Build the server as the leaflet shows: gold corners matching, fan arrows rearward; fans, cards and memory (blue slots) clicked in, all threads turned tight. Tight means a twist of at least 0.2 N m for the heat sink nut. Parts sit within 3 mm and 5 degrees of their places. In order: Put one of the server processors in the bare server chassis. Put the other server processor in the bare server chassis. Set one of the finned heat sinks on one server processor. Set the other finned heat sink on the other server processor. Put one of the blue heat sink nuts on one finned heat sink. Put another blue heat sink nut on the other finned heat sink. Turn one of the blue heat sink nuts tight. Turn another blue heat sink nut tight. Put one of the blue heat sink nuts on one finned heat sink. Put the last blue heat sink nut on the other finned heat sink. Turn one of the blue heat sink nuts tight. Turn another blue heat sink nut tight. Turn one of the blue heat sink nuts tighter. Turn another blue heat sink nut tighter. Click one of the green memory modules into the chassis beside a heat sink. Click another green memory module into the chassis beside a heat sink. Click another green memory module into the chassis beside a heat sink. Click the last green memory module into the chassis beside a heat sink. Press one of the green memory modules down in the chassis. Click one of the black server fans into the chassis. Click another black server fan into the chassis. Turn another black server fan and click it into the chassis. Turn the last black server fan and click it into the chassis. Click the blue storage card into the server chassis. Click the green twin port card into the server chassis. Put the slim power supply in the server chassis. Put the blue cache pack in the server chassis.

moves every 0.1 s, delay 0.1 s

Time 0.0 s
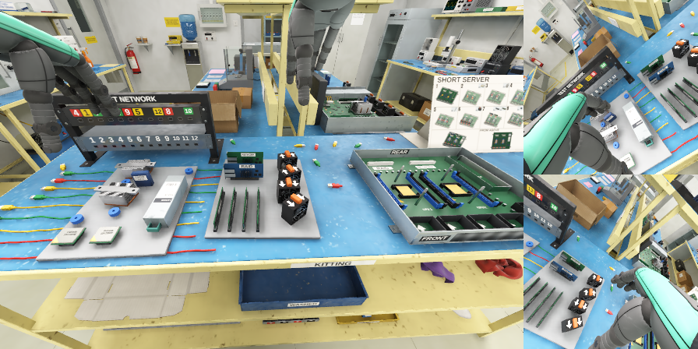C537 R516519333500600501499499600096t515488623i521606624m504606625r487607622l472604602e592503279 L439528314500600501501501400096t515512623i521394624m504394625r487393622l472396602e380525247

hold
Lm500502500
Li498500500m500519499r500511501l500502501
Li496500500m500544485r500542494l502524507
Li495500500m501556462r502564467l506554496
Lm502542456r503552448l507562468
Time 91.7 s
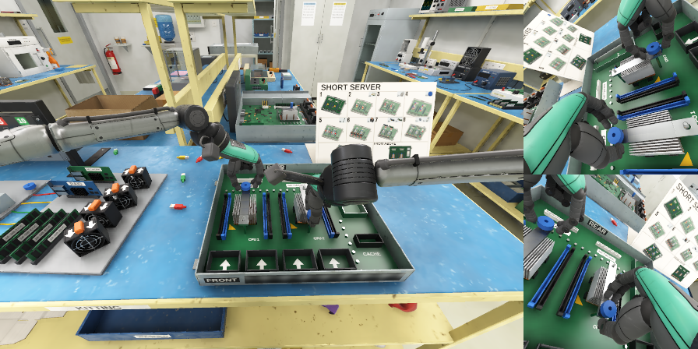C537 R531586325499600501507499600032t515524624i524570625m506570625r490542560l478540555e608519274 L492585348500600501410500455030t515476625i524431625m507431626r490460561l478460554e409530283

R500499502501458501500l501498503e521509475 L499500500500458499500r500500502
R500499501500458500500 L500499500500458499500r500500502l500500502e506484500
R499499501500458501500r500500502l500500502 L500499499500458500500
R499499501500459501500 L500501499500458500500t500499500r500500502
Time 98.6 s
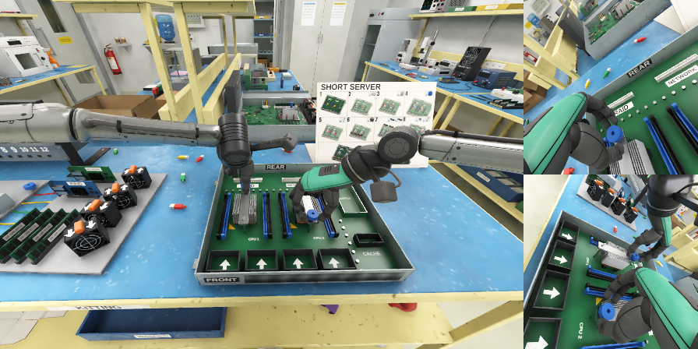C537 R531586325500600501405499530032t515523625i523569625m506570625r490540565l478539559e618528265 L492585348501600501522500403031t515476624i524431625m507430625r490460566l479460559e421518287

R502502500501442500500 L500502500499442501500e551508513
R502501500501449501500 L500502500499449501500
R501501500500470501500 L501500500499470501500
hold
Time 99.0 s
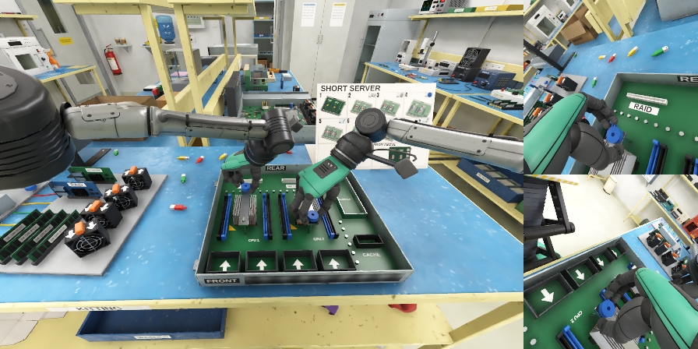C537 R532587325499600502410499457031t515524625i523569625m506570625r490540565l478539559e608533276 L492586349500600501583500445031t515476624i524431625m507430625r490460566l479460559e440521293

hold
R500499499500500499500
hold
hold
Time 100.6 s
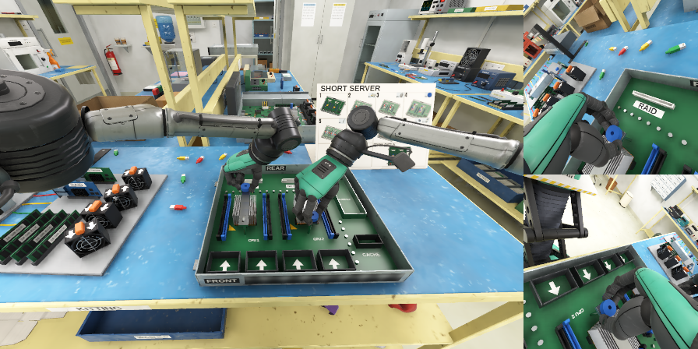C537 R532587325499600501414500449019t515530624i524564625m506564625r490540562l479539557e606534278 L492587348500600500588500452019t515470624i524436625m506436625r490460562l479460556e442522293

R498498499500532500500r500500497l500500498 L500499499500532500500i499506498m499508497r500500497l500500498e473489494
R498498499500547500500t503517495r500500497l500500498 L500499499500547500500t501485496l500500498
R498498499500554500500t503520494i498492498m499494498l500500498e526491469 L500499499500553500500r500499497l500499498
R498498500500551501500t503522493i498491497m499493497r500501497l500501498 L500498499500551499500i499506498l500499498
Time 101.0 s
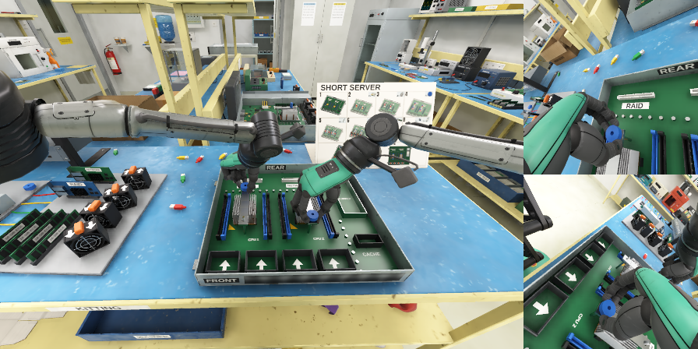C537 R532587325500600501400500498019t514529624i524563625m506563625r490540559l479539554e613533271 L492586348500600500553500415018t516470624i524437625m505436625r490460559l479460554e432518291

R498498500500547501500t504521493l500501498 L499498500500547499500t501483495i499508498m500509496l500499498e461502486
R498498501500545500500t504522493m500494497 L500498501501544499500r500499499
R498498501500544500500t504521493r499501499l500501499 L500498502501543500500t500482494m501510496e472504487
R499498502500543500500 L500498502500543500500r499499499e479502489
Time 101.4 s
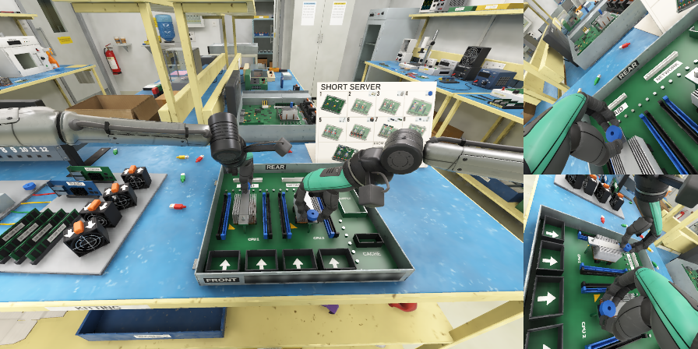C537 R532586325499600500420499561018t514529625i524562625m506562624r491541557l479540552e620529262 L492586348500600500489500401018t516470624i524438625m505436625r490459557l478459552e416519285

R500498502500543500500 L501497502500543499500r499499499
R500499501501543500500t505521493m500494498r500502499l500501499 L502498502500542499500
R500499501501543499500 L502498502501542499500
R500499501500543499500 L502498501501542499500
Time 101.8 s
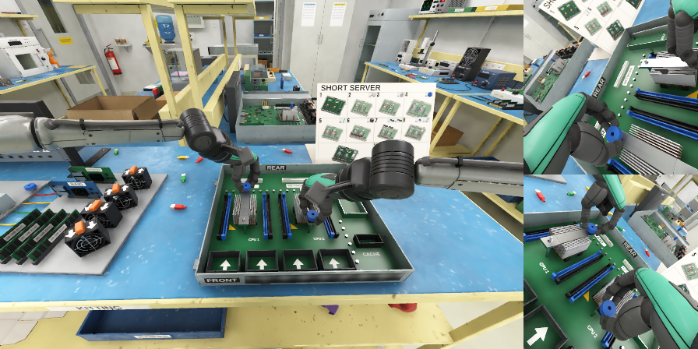C537 R532587325498600501469499595018t514530624i524563625m506563624r490543556l478542551e618527264 L492586348499600500434499425018t516471624i524439625m507437625r490458556l478459551e409522282

R500499501500543499500 L502498500500542499500e504531507
R501499501500545499500 L502499500499544500500
R501499501500550499500e462493534 L502499499499550500500
R501499501499555499500 L502500498500555500500
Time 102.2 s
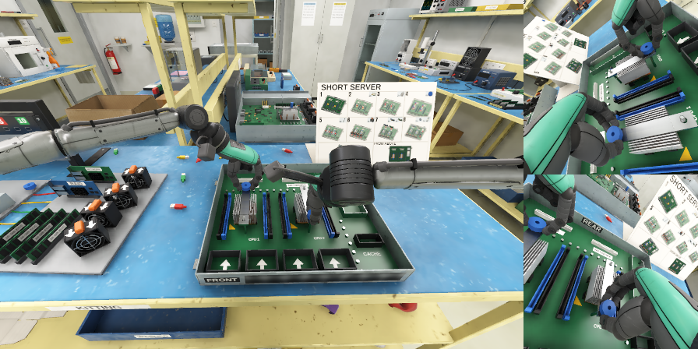C537 R532587325498600501531499595018t514530624i524563625m506563625r490543556l478542551e609525275 L492585348499600501403499477018t517471624i524438625m507437625r490458556l478459551e410533284

R500500501499558499500e452490531 L502500498499559500500t499479493i498506498m499508497r500499499
R500500500499558499500e449473523 L502500498499558500500
R501500500499552498500e452464514 L502500498499552500500
R501500501498545498500e459468507 L501500500499545501500
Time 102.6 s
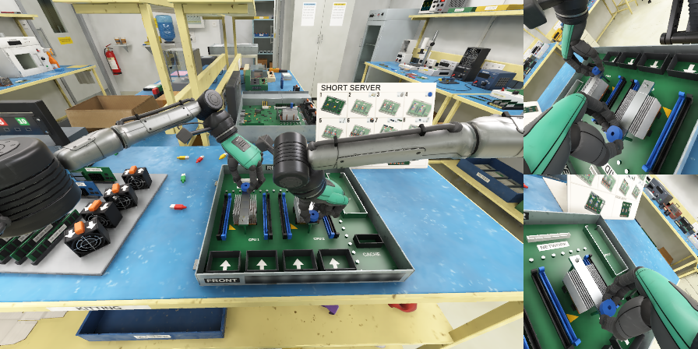C537 R531587325498600502590501544018t514530624i524563625m506563625r490543556l478542551e590519286 L492586348501600502416500554018t517470624i523438625m506437625r490457556l478459551e428539292

R501500501498538499500t505521493i498489497e469482505 L501500500499538502500
R501500501499523500500 L502500499499524502500t498482494m500509496
hold
hold
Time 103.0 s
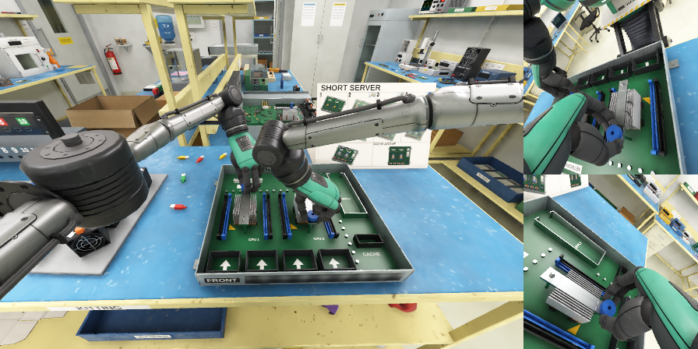C537 R531587325499600502600501502018t515530624i524563625m506563625r490543556l478542551e578511289 L492586349501600501447500585018t517469624i523437625m506436625r490457556l478459551e452537295

R501500501500498500500t504520494i498490497 L501500499499498501500t497483494
R501500500500489500500t502509498i499495499m500497499 L502500498499488500500t498492498i500504499m500504499
R501500500500476500500t500499500i501500500m501500500e507491494 L502500498500476500500t501500500i500499500m500500501
R500500500500460500500i500501500m500501500 L502499498500460500500t501500500m500499500e435502494
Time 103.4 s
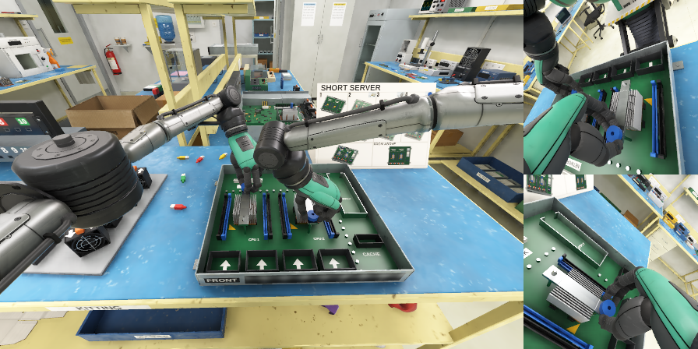C537 R531587325499600502599501512019t516529625i524564626m506562624r490543556l478542551e578511288 L492586348500600501438500579019t516471624i524437625m506436625r490457556l478459551e449538295

R500500499501447500500t499499500i500502500m500502500 L502499499500447500500t501500500i500497500m500498500
R500500499501441500500t500499500i499502500m500502500 L501499499500441499500t501500500i500498500m500497500e430497481
R499499498501441500500t500497500i500504500m500503500 L501499499500440498500t501501499i500496500m500496500
R500499498500445500500t500496499i500505500m500505500r500499502l500499501e544502472 L501498499500444498500t502501499i500496500m500496500
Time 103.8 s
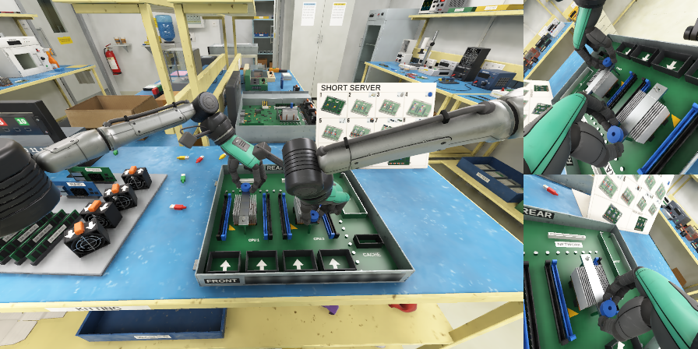C537 R531587325499600501564500577024t515527625i524566626m506565625r490543556l478542551e589507282 L492586348499600501401499517025t516474625i524434625m506434626r490457556l478459551e423538290

R500499500500449501500i500503500r500498506l501498505 L500498501500449498500e468477482
R500499501501452501500t500499500r500498505l500498504e542516471 L500498501500453499500t501501499
R500498502501456501500r500498507l501498506 L499498501500456499500
R500498502501458501500 L499500501500458499500
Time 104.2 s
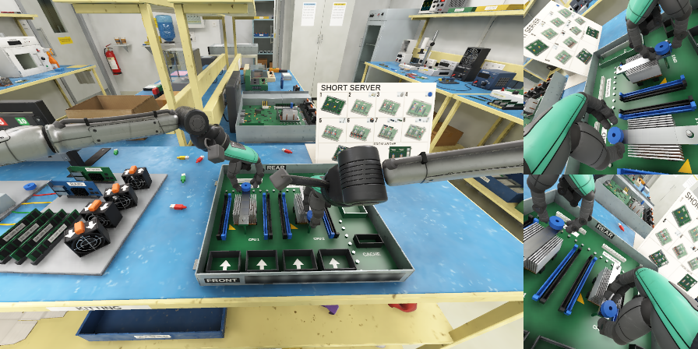C537 R531587325499600501497499600031t515524624i524569626m506570625r490541561l478540555e607510271 L492585348500600500415500447030t517476624i524431625m506431626r490457556l478459551e409529283

R500499503500459501500r500499504l501500504 L499500500500459500500t499500501r500501502l500501502e503484499
R499500502500460500500r500500502l500500502 L500500500500460500500r500502506l500501503
R499500501500462500500 L500500500500460500500t498500501r500501505
R499499500500462501500r500500501l500500501e508515496 L499499500500460500500r500501503l501501505
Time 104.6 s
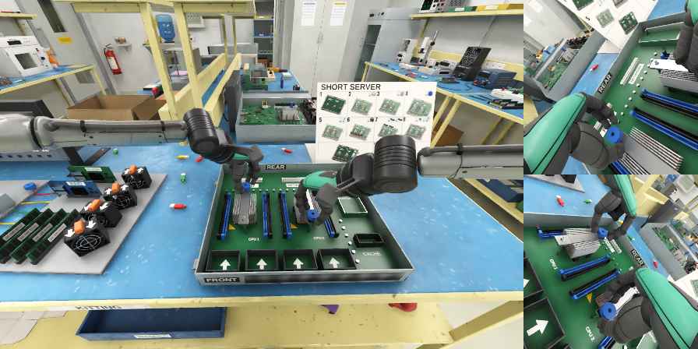C537 R531586326500600501442499582031t515524625i524569626m506570625r490540565l479539559e616515263 L492585348500600500458500409030t516476624i524431625m506431626r490459559l478460553e409522282

R500499500500462501500e508527501 L500499499500461500500r500500502
R501499499501462501500e505533505 L500500499500462500500r500500502l501501504e515497507
R502500499500460500500e500536510 L500501500500459500500r500500502
R502500499500453500500e491533518 L500501500499453501500r500500502l500500502e540500516
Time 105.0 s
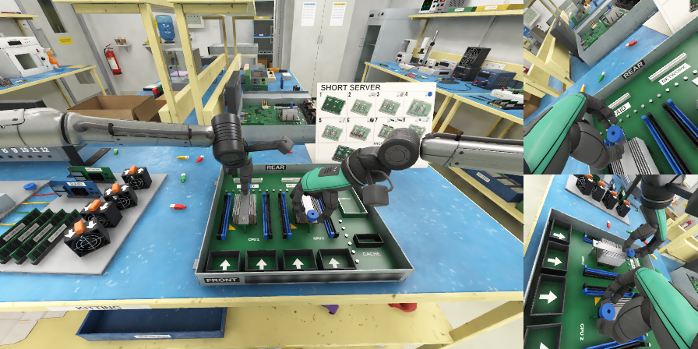C537 R531586325499600502409499541032t516523625i524569626m506570625r490540566l479539560e618524263 L491585348501600501511501401030t515476624i524431625m506431626r490459563l479461558e416519286

R501501499500447500500 L501501500499447501500r500500502
R502500500500442501500 L501500501500442500500r500500502l500500501e553504514
R502502500500446500500 L500502500499445500500
R501501501500466500500 L500500499499466501500r500501501
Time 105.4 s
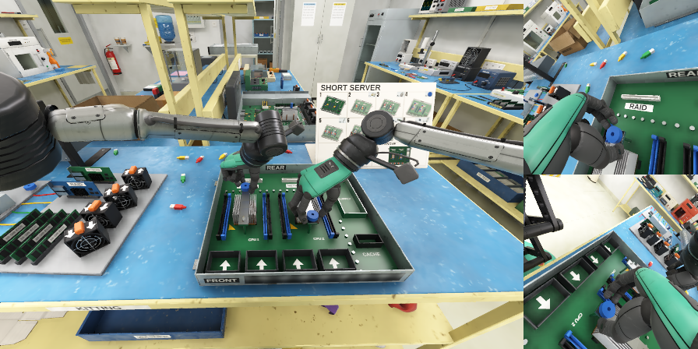C537 R532587325499600501406499467031t515524625i524569626m506570625r490540566l479539560e612534273 L492586349501600502577500436030t515476624i524431625m506431626r490459565l478461560e434521292

R500500500500487500500 L500500499499487501500
hold
hold
R500500500
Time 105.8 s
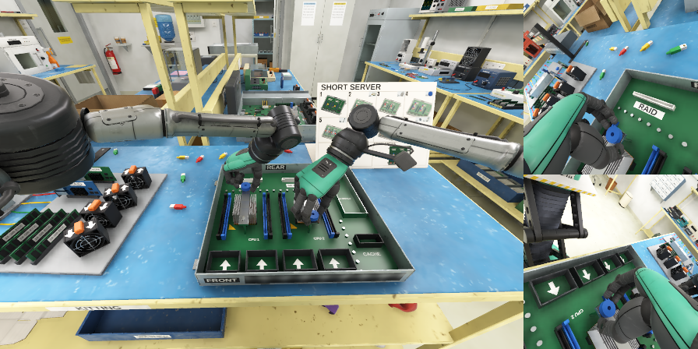C537 R532587325499600501414499449031t515524625i524569626m506570625r490540566l479539560e607536278 L492586348500600501588500453030t515476624i524431625m506431626r490460566l478461560e442523293

Rt500501500i500498500 Lt500499500m500501500
Rt500506500i500494500m500496501 Lt500495500i500504500m500506500
hold
Rt500506500i500494500m500496501 L500499499t500495500i500504500m500506500
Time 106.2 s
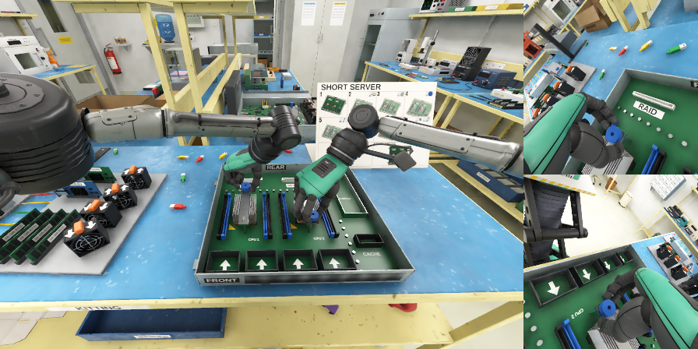C537 R532587325499600501414500449026t515527625i524566626m506568625r490540566l479539560e606536278 L492586348500600500588500453025t515474625i524433625m506434626r490460566l478461560e442523293

Rt500502500i500498500m500494500 Lt499500500i500505500m500504500
Rt500504499i500497499m500498499 Lm500501499
Rt501511497i499494498m500496498r500501498l500500498 Lt500494498i500501499m500503498
Rt501515495i499492497m500495497r500500497l501500497 Lt502485496i499503498m500506497r500499498l500500498
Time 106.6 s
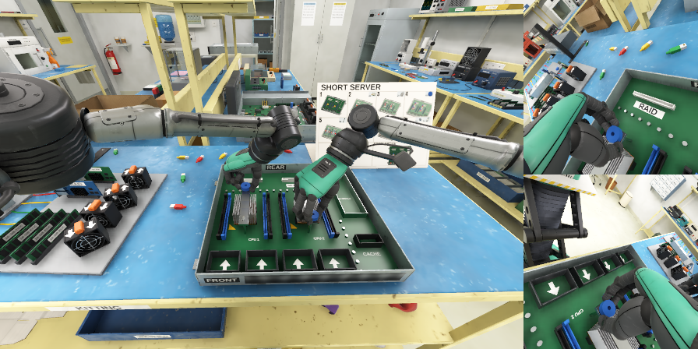C537 R532587325499600501414500449021t515528625i524564626m506564626r490540566l479539560e606536278 L492586348500600500588500453022t515474625i524437626m506437626r490460566l478461560e442523293

Lt502483495i499504498m500507497r500500497l501500497
R499499499500508500500t501515496i499492498m500494498r500500497l501501497 L500499499500509500500t502485496i499505499
R498498499500521500500t501514496r500500497 L500499499500522500500t502487497r500500497l501499497
R498498499500537500500l500500498e522493477 L500499499500537499500i499506499m500507498r500500497e468490494
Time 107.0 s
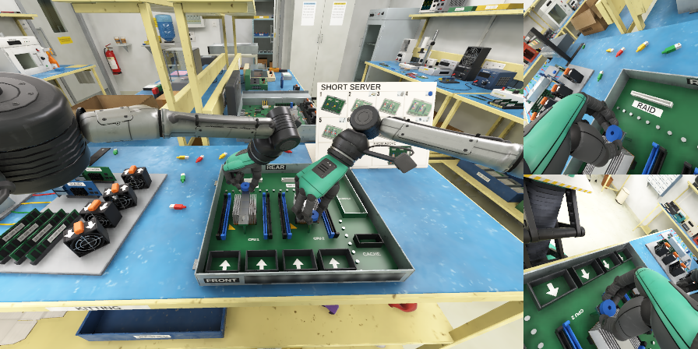C537 R532587325499600501410500456019t515530624i525562625m506564625r490540562l479540556e607536277 L492586348500600500584500445019t516470624i524436625m506437625r490460563l479461557e441522293

R498498499500550500500t502515496r500500497l500500498 L500499499500550499500l501500498
R498498500499554500500t503518495i498492498l500500498 L500499499500554500500r500500497l500500498e454493486
R498498500499551501500t503520494i498491497m500494497r500501497l500501498 L500499500500551500500t501486496i499507498l500500498
R498498501500548501500t504522493i498491497m500493497l500501498 L501498501500547499500t501484495i499509497m500509496r500499497l500500498
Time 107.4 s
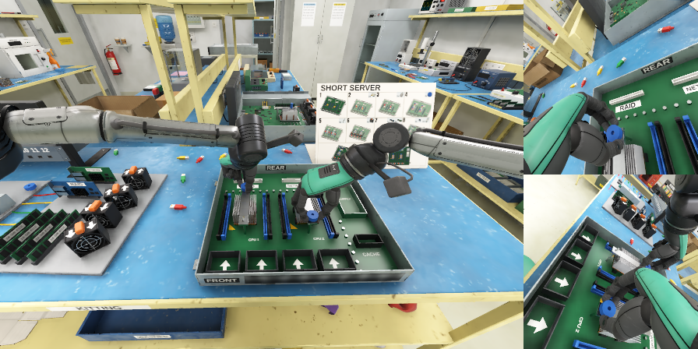C537 R532587325500600500402500522018t514529624i524561625m506563625r490540559l479540553e617533267 L492586348500600500530500405019t516470624i524435625m506437626r490460560l479460554e425520289

R499498501500546500500r500501498l500501498 L501498501500545499500t501483494l500499498e467506486
R499498502500545500500t505522493 L501498502500544499500r500499498
R500498502501544500500r499501499l500501499 L501497502501544499500t501481493e481503490
R500498501501544500500 L502497502501544499500r500499499l500499499
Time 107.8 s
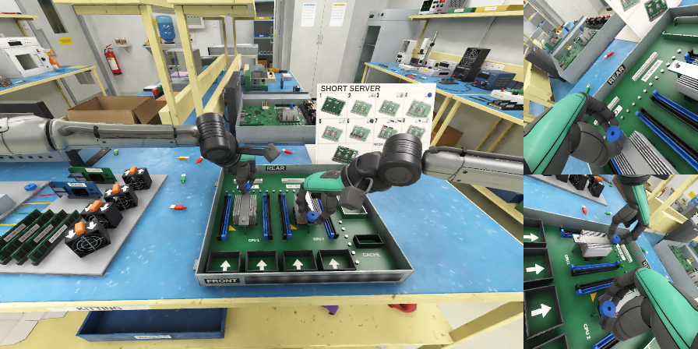C537 R532587326499600500436499577018t514529624i524561625m506562625r491541557l478541551e620530262 L492586349500600499467499406018t516471624i524437625m506438625r490459557l478459552e412522284

R500498501500543499500 L503497501501543499500t501480494
R500499501500543499500t505522493r500501499 L503497501500542499500r499499499
R501499500500543499500 L503498500500542500500
R501499500500544499500e472493530 L502498499500543500500e508529508
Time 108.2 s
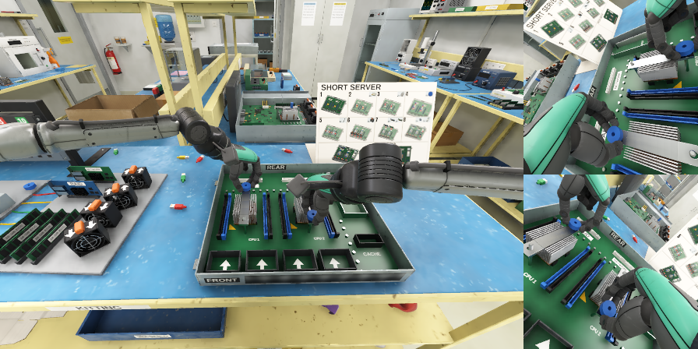C537 R532587325498600501491499600018t514530624i524561625m506563625r490542556l478542551e616529267 L492586348500600500419500442018t515472624i524437625m506439625r490458556l478458551e408526282

R501499501500548499500 L502499498500547500500
R501499501500553499500t506521493i497489496e457496536 L502499498499553500500
R500500501499557499500e453492534 L502500498499557500500
R500500500498559499500e448476528 L502500497499559500500
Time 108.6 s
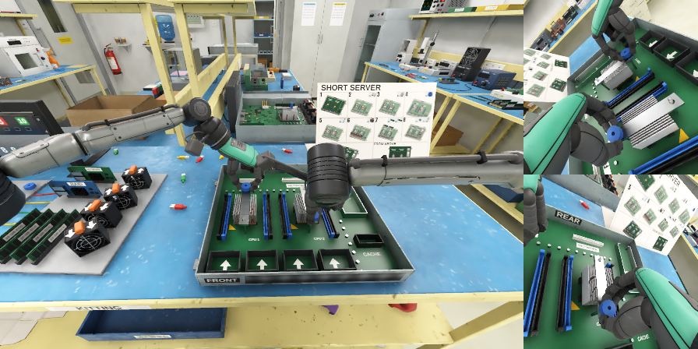C537 R532587325497600502557500582018t515530624i524562625m506563625r490543556l478542551e603527280 L492586348499600501400499507018t516471624i524437625m507439625r490458556l478458551e415537287

R501500500498555498500e450465519 L502500497499556500500
R501500500499548498500e456465511 L501500498499549501500
R501500500499542498500e462472506 L500500499499543501500
R501500501499531499500e473479502 L500500499499531502500
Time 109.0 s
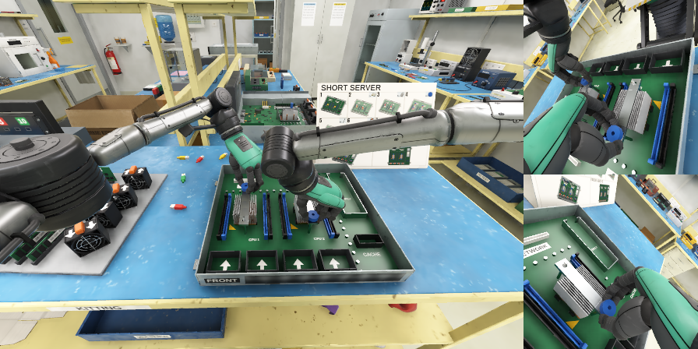C537 R532587325498600502598501522018t516530624i524562625m506563625r490543556l478542551e584516288 L492586348501600501431500573018t516470624i524436625m507438625r490458556l478458551e438538294

L501500499499515502500
R501500501499504500500
Lt500487496i499506498m499505498r500499500
Rt503520493i498490497m500494498 Lt500488496
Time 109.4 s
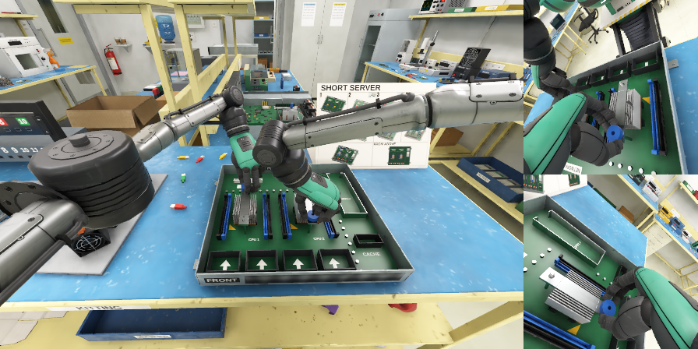C537 R531587325499600501600501502018t516530625i524562625m506563625r490543556l478542551e577510289 L492586349500600501447500585018t516470624i524436625m507438625r490458556l478458551e454537295

R501500500500493500500t502510497i499495498m500497499 L500500498500493500500t500494498i500503499m500502499
R500500500500481500500t501500500i500501500m501500500 L501500498500482500500t500499500i500500501m501500500r500501500
R500500500500465499500t500499500m500501500 L501499498500466500500t501500500i500498500m501499500
R500500499501451500500t499499500i500502500m500502500e525489486 L501499499500451500500t501500500i500497500m500498500e429503490
